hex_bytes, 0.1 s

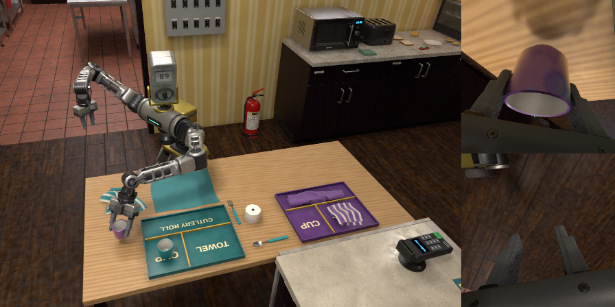R -691 996 1594, 0 100 0, -52 0 -85, 40. L -395 1098 978, -20 85 -48, 92 0 -39, 63. Base. Camera 1178, 2 58 81, 100 -4 0

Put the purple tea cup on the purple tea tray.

800800800800800800A327C6805791800800800778800800800
